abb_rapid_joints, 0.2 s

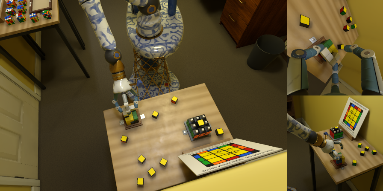R joints 76 44 55 126 11 -9 -1, 551 -152 112, 70 12 -70, 48 -80 35, 62, tips 0 -41 146, 30 18 146, -35 21 147. Torso joints 509. Camera 899 -56 879, -47 -2 -88, 9 99 -7
MoveAbsJ [76.1,43.9,55.2,126.3,10.9,-8.6,-0.9], vmax, fine, tool0;
g_MoveTo 62.2;
Set_thumb [0.0,-41.1,146.5];
Set_index [30.5,17.6,145.6];
Set_middle [-35.3,20.8,146.6];
Set_torso [509.2];

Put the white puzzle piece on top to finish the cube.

MoveAbsJ [77.2,46.2,55.8,127.0,8.9,-10.8,-2.1], vmax, fine, tool0;
g_MoveTo 47.1;
Set_thumb [0.0,-36.8,145.9];
Set_index [30.9,18.0,145.4];
Set_middle [-31.2,14.7,145.5];
